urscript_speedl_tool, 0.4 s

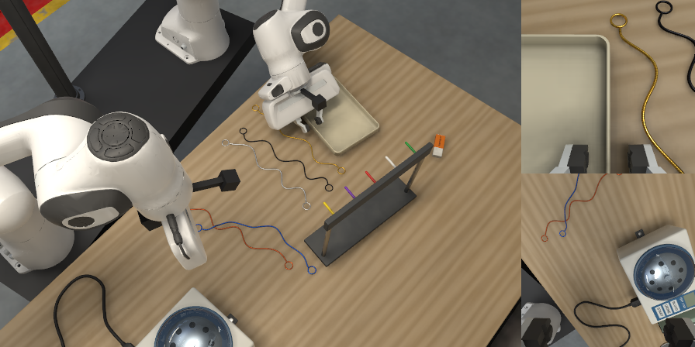R -154 807 329, 12 99 2, 37 -2 -93, 80. L 87 1135 717, 40 70 -59, -83 0 -56, 28. Camera 1162, -3 89 45, 100 4 0

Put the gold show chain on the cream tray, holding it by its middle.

speedl(in_tool([0.000, 0.000, 0.000, 0.00, 0.00, 0.00]), a=5) # right
rq_move(0) # right
speedl(in_tool([0.047, 0.010, -0.046, 0.09, -0.22, -0.17]), a=5) # left
rq_move(179) # left
